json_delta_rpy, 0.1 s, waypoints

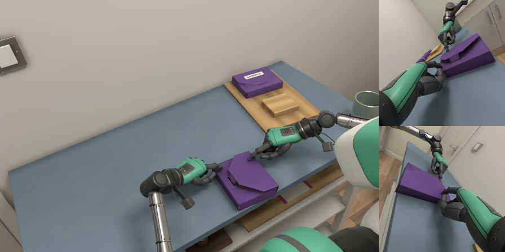R 514 -71 21, 15 34 -93, 37 85 37, 0, tips 32 78 95, 29 110 121, 5 41 64, -10 38 59, -22 37 54. L 535 144 13, 13 -38 -91, -30 86 -40, 0, tips 33 -78 94, 29 -110 121, 5 -40 64, -10 -37 59, -22 -37 54. Base. Camera -66 415 822, 70 -28 -66, -43 -90 -8

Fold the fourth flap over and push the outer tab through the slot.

{"right": {"position": {"x": 0.7, "y": 0.5, "z": -1.5}, "rotation": {"roll": -0.2, "pitch": 0.1, "yaw": 0.0}, "thumb": {"thumb_x": 0.4, "thumb_y": -0.4, "thumb_z": -0.6}, "index": {"index_x": -0.5, "index_y": -1.1, "index_z": 1.1}, "middle": {"middle_x": 0.2, "middle_y": -0.9, "middle_z": 0.5}, "ring": {"ring_x": 0.0, "ring_y": 0.1, "ring_z": 0.7}, "little": {"little_x": 0.2, "little_y": 0.0, "little_z": 1.3}}, "left": {"position": {"x": 0.4, "y": 0.2, "z": -3.6}, "rotation": {"roll": 1.0, "pitch": 0.3, "yaw": 0.5}, "thumb": {"thumb_x": 0.0, "thumb_y": 0.1, "thumb_z": 0.0}, "index": {"index_x": -0.9, "index_y": 8.4, "index_z": 2.5}, "middle": {"middle_x": 0.0, "middle_y": 0.0, "middle_z": -0.1}, "ring": {"ring_x": 0.0, "ring_y": -0.1, "ring_z": -0.1}, "little": {"little_x": -0.2, "little_y": -0.8, "little_z": 0.1}}, "base": {"forward": -0.1, "left": 0.2, "turn_left": 0.0}}
